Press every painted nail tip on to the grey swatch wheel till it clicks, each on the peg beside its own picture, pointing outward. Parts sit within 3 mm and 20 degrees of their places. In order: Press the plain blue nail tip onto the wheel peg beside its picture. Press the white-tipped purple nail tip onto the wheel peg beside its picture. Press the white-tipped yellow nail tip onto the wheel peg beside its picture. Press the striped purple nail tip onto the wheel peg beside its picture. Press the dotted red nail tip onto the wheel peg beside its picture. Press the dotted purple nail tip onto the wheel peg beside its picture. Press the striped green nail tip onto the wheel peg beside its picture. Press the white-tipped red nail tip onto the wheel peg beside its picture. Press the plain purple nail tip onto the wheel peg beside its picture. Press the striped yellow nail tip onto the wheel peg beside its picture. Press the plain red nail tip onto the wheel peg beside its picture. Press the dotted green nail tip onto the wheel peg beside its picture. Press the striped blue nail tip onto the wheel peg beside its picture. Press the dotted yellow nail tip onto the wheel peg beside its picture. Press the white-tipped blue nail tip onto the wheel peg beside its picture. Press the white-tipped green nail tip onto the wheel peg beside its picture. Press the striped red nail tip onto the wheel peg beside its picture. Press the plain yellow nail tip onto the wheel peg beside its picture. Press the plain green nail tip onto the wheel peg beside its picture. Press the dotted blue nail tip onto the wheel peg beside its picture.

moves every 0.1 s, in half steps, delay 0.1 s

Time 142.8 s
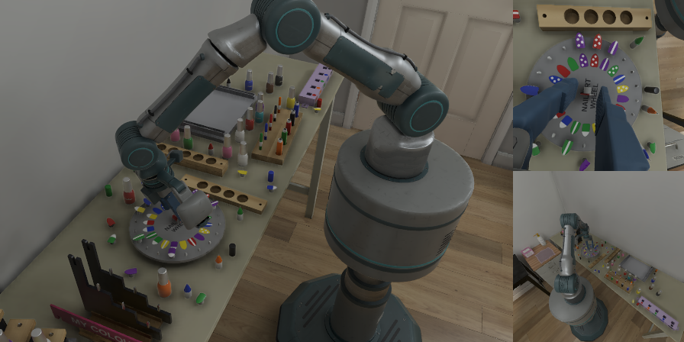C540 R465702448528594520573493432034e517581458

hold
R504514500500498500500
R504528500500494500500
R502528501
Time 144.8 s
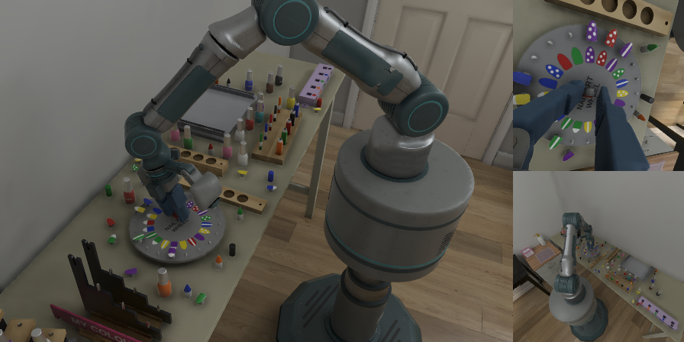C540 R465704448526597500585478452024e517578464

R501484503436464515500
R501486503437464517500
R501486503438464520500
R501490503438466524500
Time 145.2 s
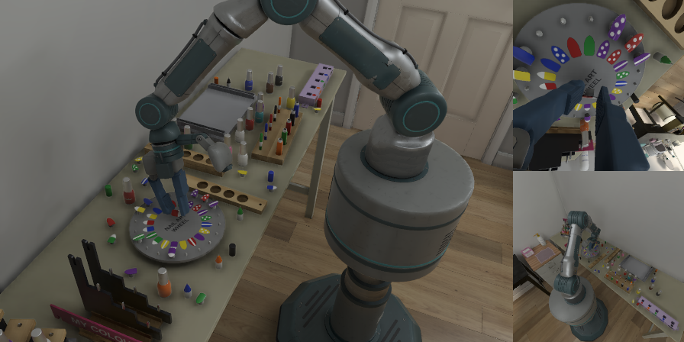C540 R464701449520591464596473487024e518574476

R501492503442470526500
R501496503456478524500
R502500501471486515500
R503502499486494507500
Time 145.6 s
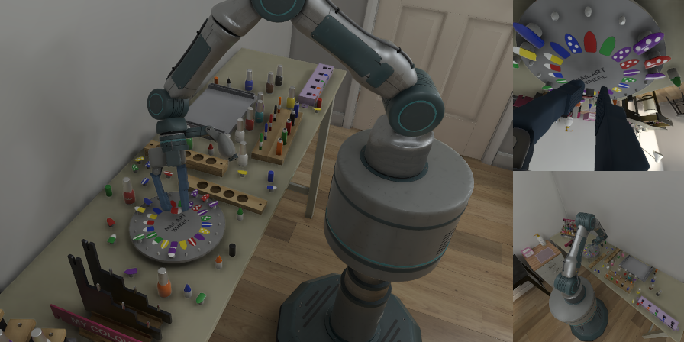C540 R464701450516576437599490513024e515578487

hold
hold
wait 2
R503512499
R503524499
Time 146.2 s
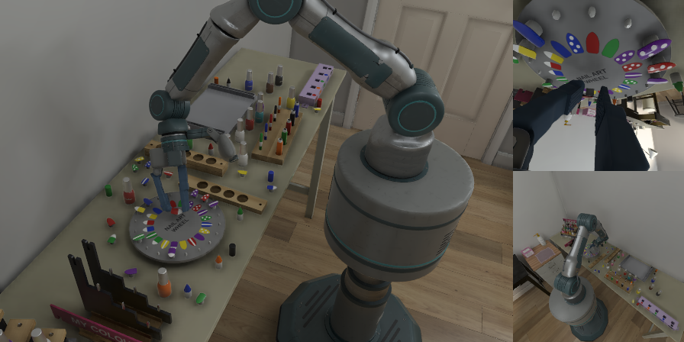C540 R464701450516574435599492515024e514579489

R503524499
R502514501499500502500
hold
R504500500500500500510
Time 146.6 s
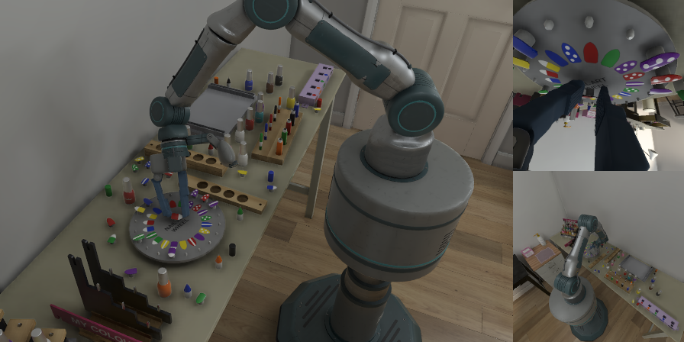C540 R464706449516574434599492515024e512582489

hold
hold
hold
hold
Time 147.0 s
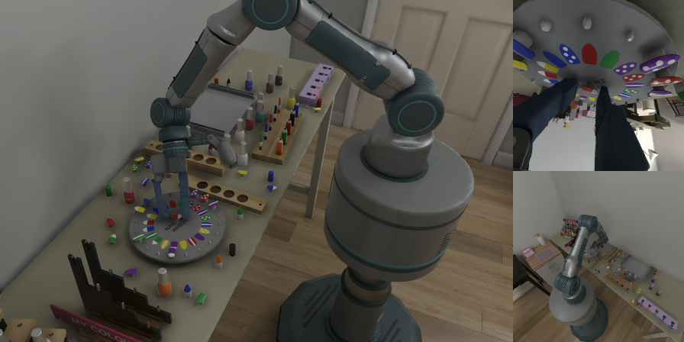C540 R464706449516574434599492515034e512583489

R504496502
R505492502
R506472501
R506454501
R504462500
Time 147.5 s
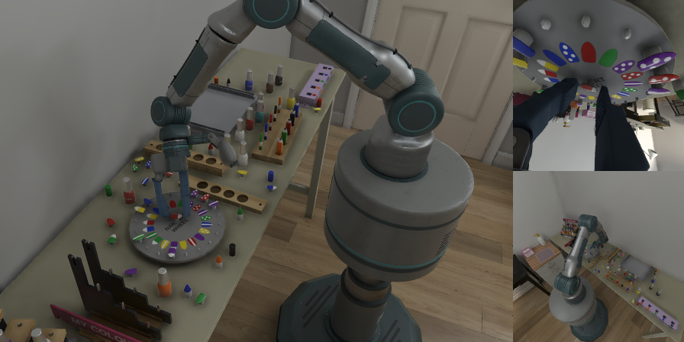C540 R464704450516574434599492515034e513581489

hold
hold
hold
R504490502513500501500
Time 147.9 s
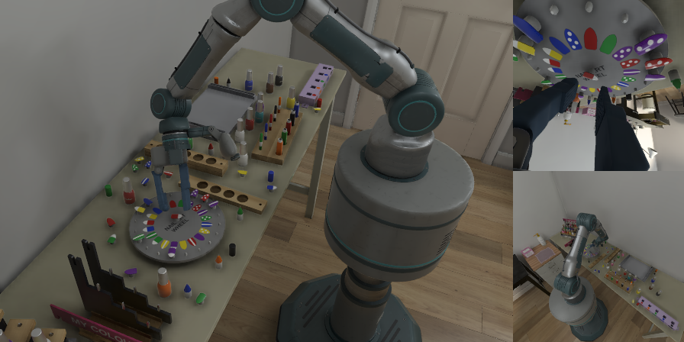C540 R465700450516574434599492515034e515578489

R504486502528502502500
R502490501543504502500
R501502503552506502500
R500506504554508503500
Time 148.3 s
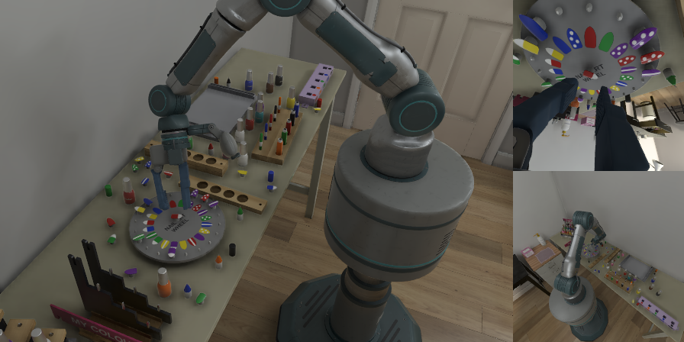C540 R465699450515584447599490512034e519573484

R499506506554508503500
R499506506553506504500
R498506504548506505500
R501508503537504506500
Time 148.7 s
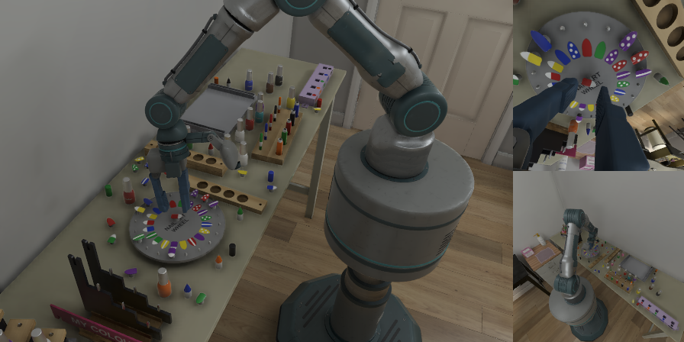C540 R464700451511598481599489503034e523569473

R500508504524504505500
R503506503
hold
hold
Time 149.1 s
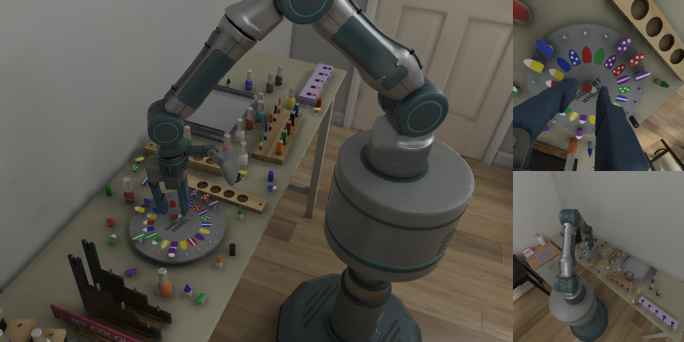C540 R464702451508600500600492498034e523569467

hold
hold
R505514498
R506528496501502498500
R503526497
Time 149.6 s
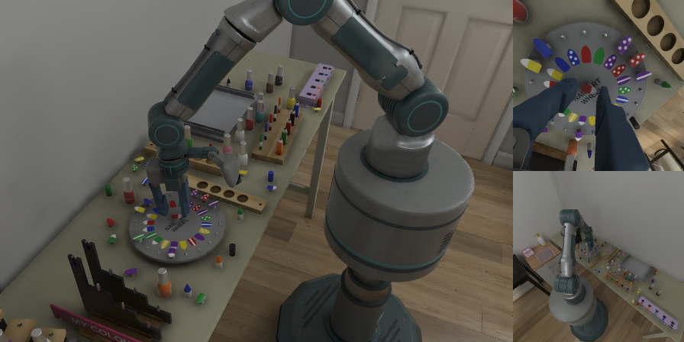C540 R464704451509600500600491498034e523570467

R498512499
hold
hold
R502496501499500502466
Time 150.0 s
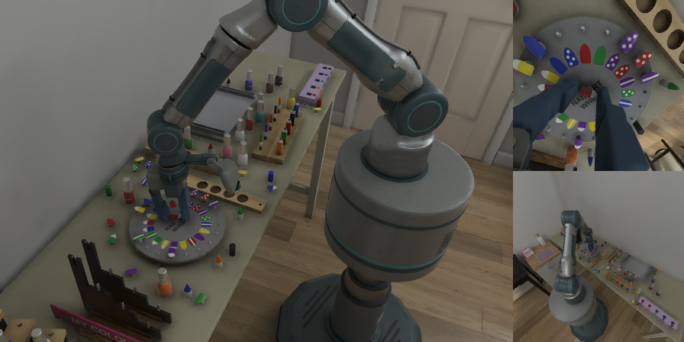C540 R464707451509600500600491497034e521573466

hold
hold
hold
hold
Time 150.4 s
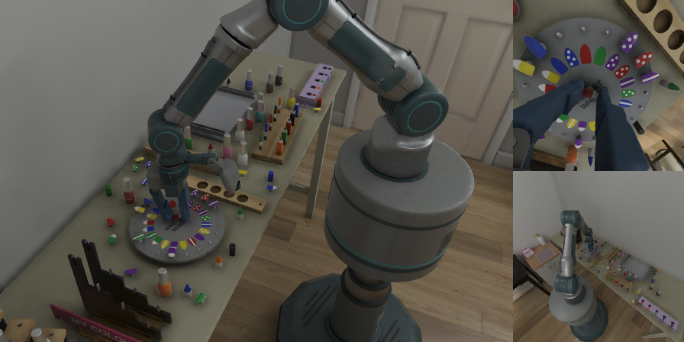C540 R464707451509600499600491497025e521572466

hold
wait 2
R495488496504522502500
R488480492505548502500
R481480489505570504500
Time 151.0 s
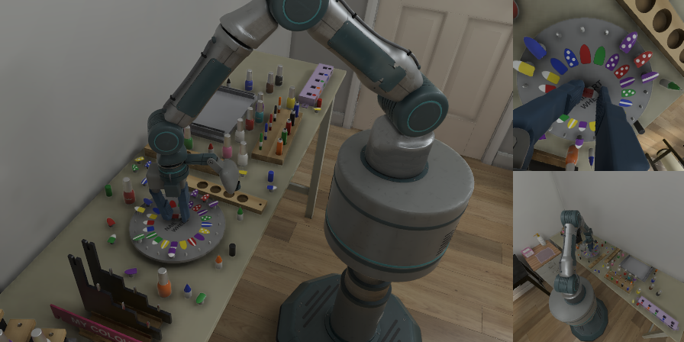C540 R464707450508600500599492492025e521572466

R476488489504580506500
R473494488504584506500
R471494487505586504500
R470494488504586506500
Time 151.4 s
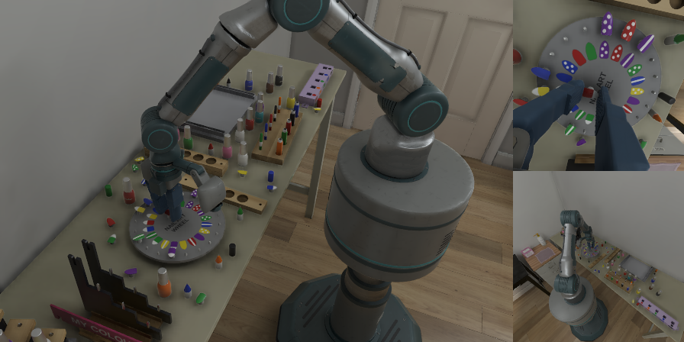C540 R458704448505600500581495442025e521573465

R468492492504588506500
R468492494502588505500
R468492494501588507500
R467492496501586507500
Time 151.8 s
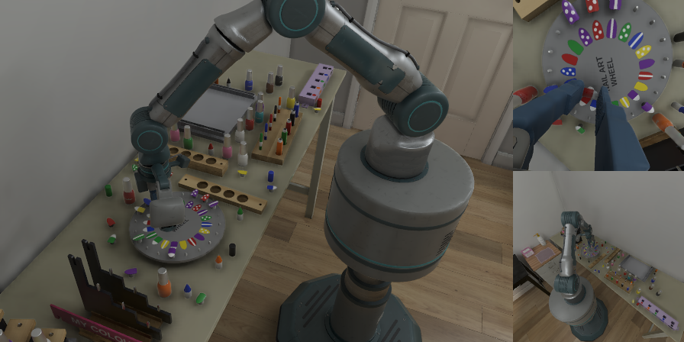C540 R452704446502600500531499405025e519575464

R469492497499586506500
R468494498499588506500
R469496501499588506500
R470494504498586505500
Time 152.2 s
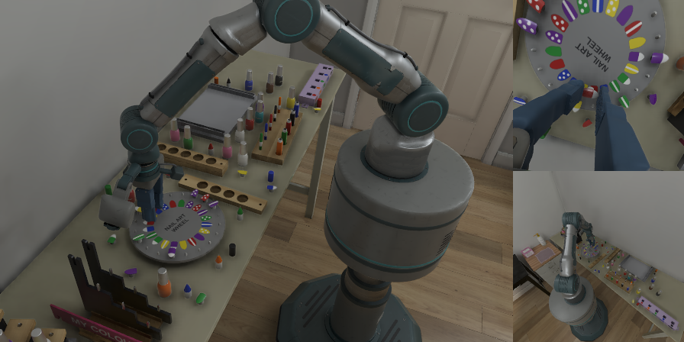C540 R444703445499600500470499405025e517578464

R469492506497586507500
R471494506497588507500
R473494505498588505500
R475496506496584505500
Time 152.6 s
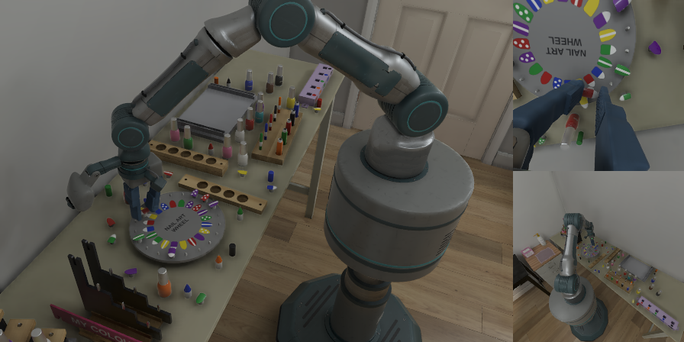C540 R437702446495600500420496441025e515580464

R477496507495578506500
R484502506496562505500
R492504503497540503500
R497504501499520502500
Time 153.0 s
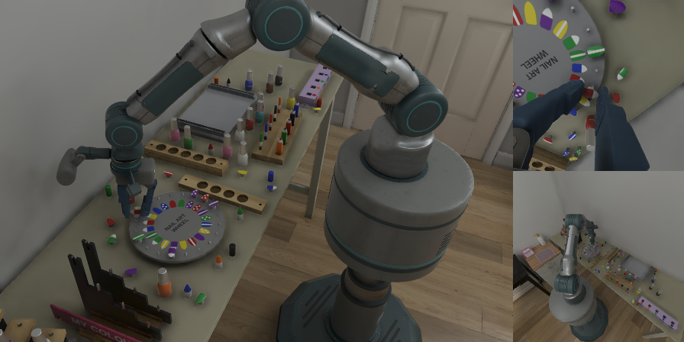C540 R432702447492600500401492491025e514582465

hold
hold
hold
hold
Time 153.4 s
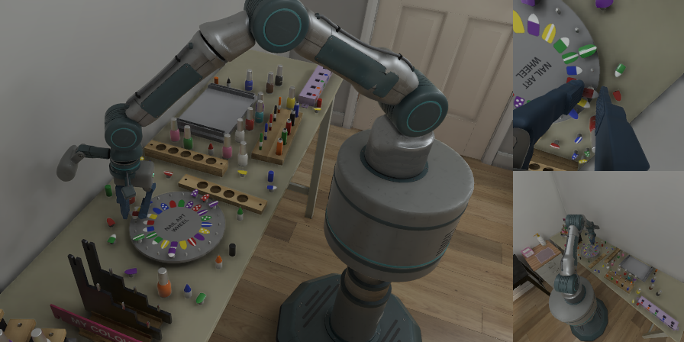C540 R432703447491600500400491500025e513583465

R502504501500502500500
R502510501500504500500
R502512501
R503510499
R504510500
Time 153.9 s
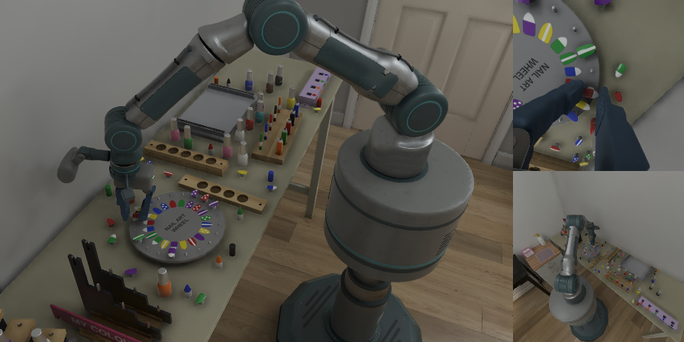C540 R432705447491600500400491502025e513584465

R506512501
R506514501
R506518501
R506516501
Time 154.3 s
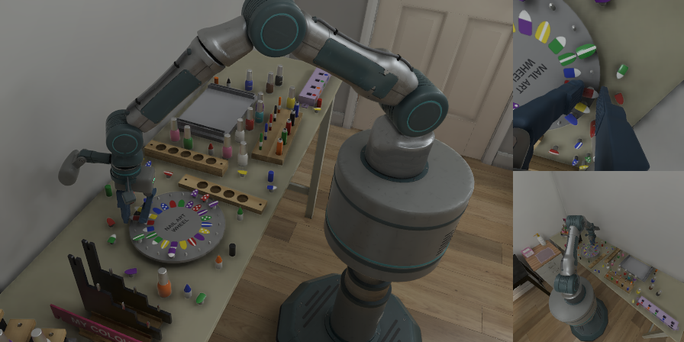C540 R432707447491600500400491502025e512585465

hold
hold
R504504502
R502498501500500500510
R502496501500500500509
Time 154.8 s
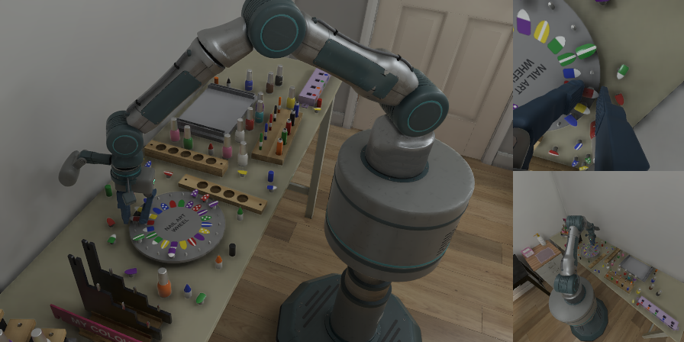C540 R432707447491600500400491502025e512586465

hold
hold
hold
hold
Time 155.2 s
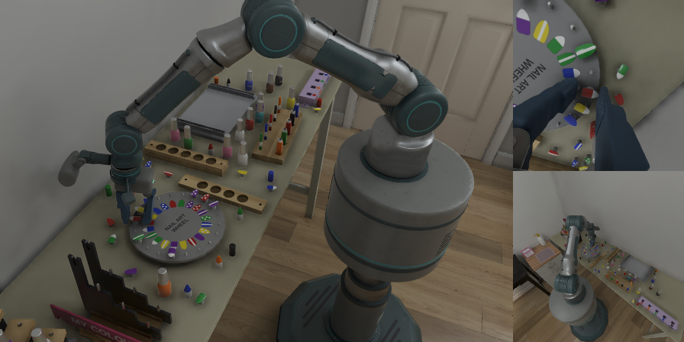C540 R432707447491600500400491502034e512586465

hold
hold
hold
R500492500
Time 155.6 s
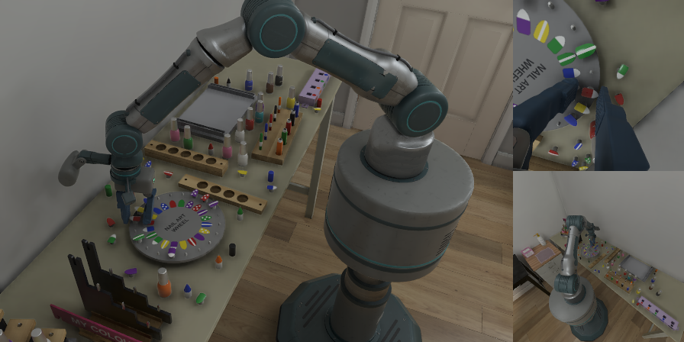C540 R432707447491600500400491502034e512585465

R500486500
R500478500
R502476495
R504476467495492498500
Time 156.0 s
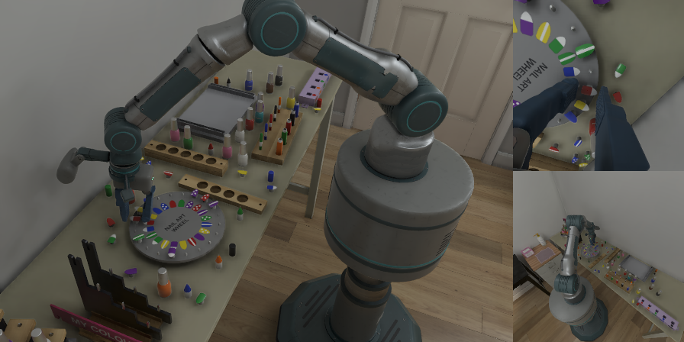C540 R431705447491600500400491502034e512585465

R509480432488484497500
R515490401484478497500
R518500385481476498500
R517514380481474498500
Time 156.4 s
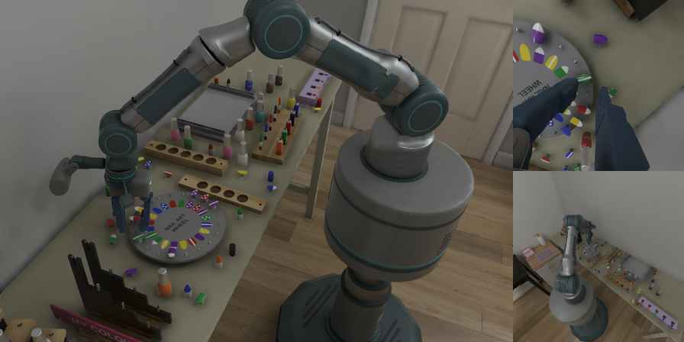C540 R433702432494599491401493491034e513584461

R516524388481476498500
R513528414485482500500
R511526443488488501500
R507514475493494501500
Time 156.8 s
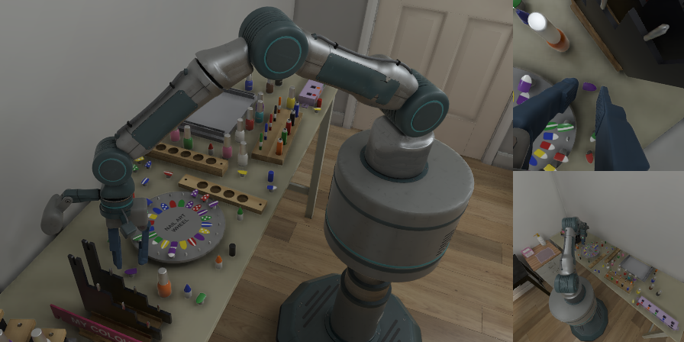C540 R435707412497598480403492477034e512591453

R503504493
hold
hold
R503514499500496500500
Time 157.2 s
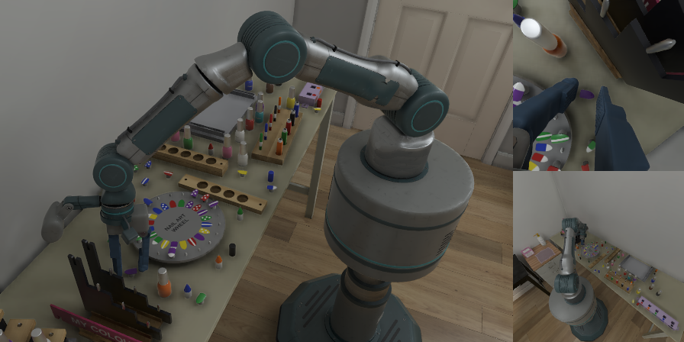C540 R436709410497597478404491475034e512592452

R503530497500492500500
R505530498
R504512500
R505500502
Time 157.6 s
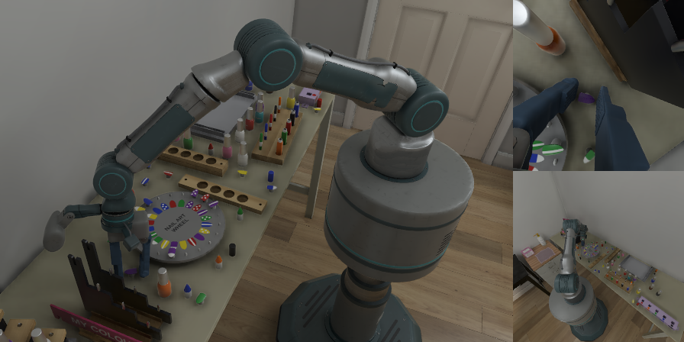C540 R436714409498598478404492472034e510596452

hold
hold
R503498499500500500466
hold
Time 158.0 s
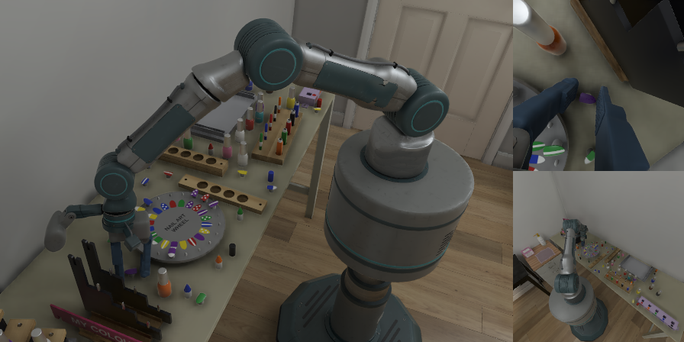C540 R436714410498597478404492472034e510596452

hold
hold
hold
hold
R504458502500498500500
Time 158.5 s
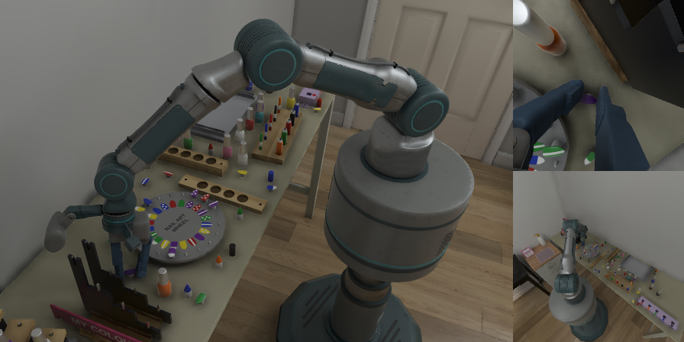C540 R436714409498598478404492472025e510596451

R504420502
R505392502499494502500
R514398504502488501500
R526418510505468502500
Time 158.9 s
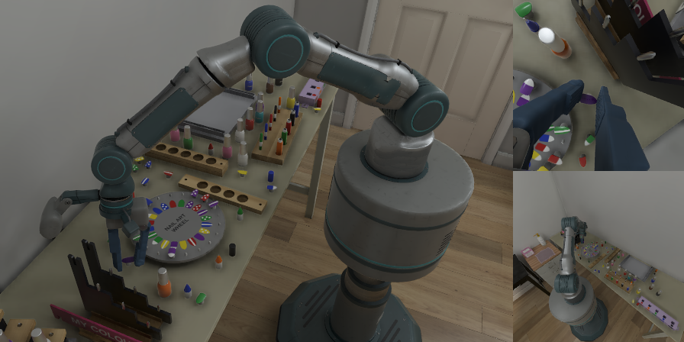C540 R436702410498597478405491470025e514588453

R542442515509448504500
R555468519511430505500
R564482523511420505500
R569494527510416502500
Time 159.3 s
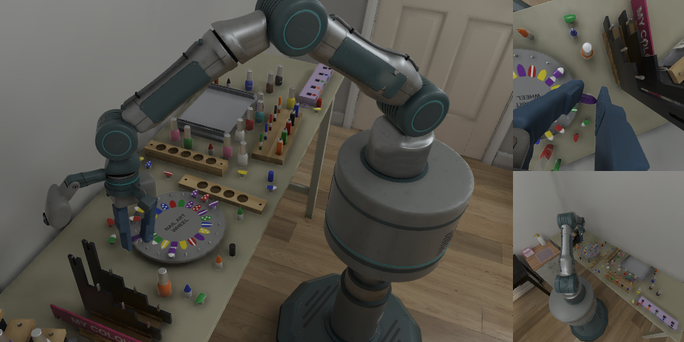C540 R444689412501598483421490440025e520578454

R571498528508416502500
R573508529507414499500
R572518531508414497500
R573524533507414494500
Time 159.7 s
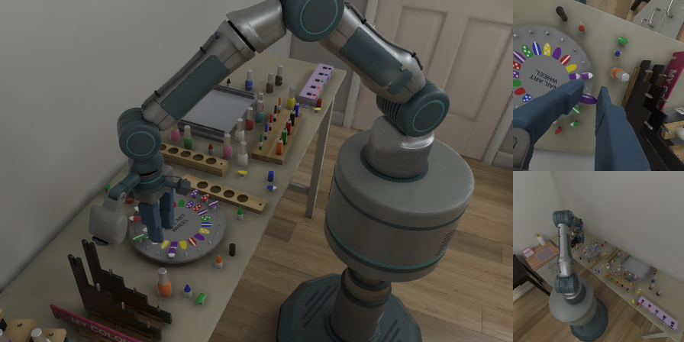C540 R459690419508599493477495403025e527570454

R572526535505414494500
R572526535502414490500
R571526537501416487500
R568526538501416487500
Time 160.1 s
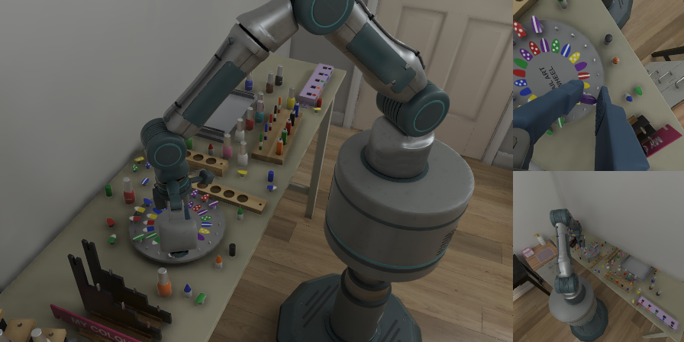C540 R472695425513599501530497405025e529568454

R565526536500422487500
R550522530499440488500
R533518519500462491500
R517510510500482496500
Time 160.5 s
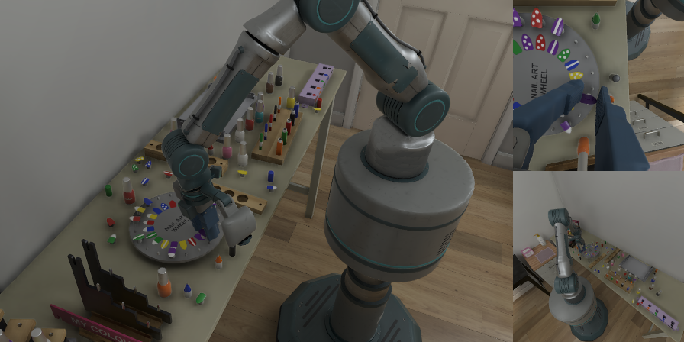C540 R484701432518598510575493434025e531567453

R507502503501494498500
hold
hold
R503504499
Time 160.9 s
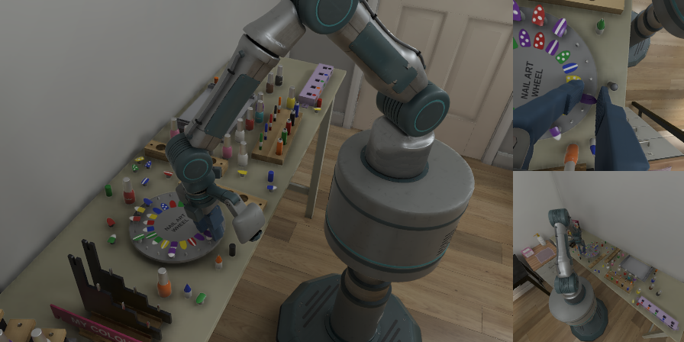C540 R486702433519597511580491440025e530568453

R503512499
R503514499
R503510499
R504508500
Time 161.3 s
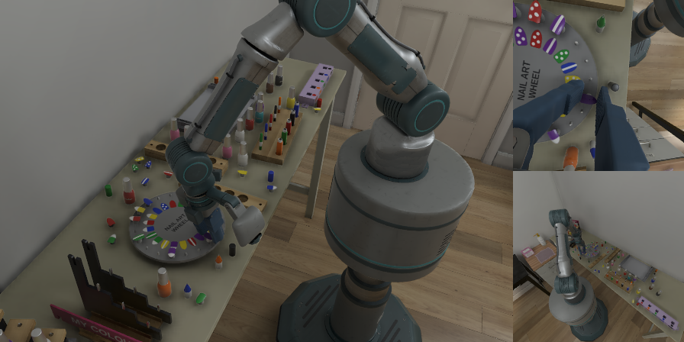C540 R486705433520597512580491440025e529569452

R504510502
R504512502
R504514502
hold
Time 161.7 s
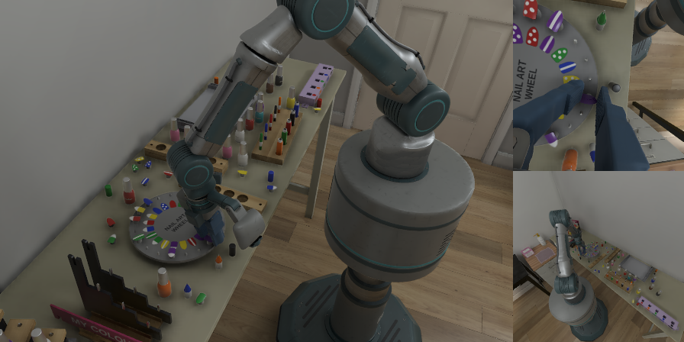C540 R486707433519598511580491440025e528570452

hold
R504502502
R504498500501500498510
R504496500500500500509
hold
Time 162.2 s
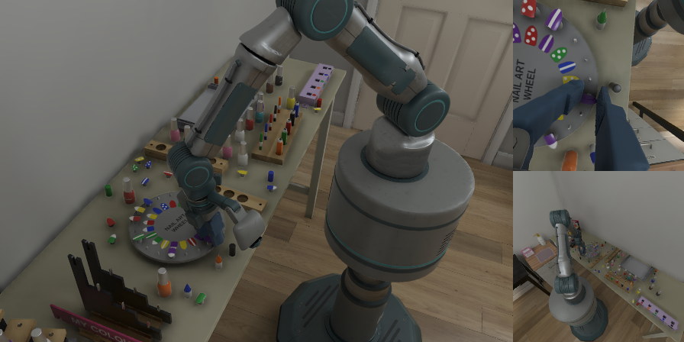C540 R486707433519597511580491440025e528570451

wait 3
R502498501
hold
hold
R503492499
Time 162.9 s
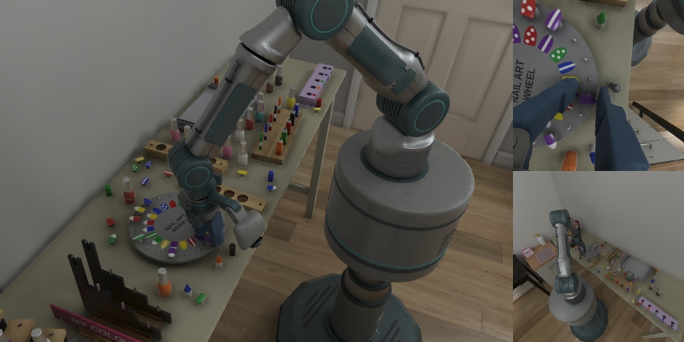C540 R487707433519598511580491440034e528570451

R505486498
R505478498
R507474503
R518472528500496500500
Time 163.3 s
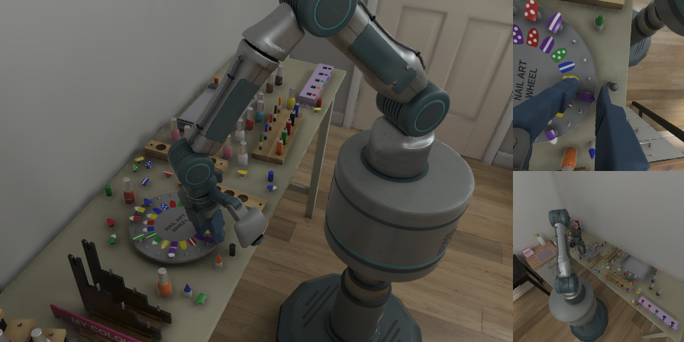C540 R487704432519598511580491440034e530569452

R531472558498492499500
R544478586496490500500
R551484600496488500500
R555488605497486501500
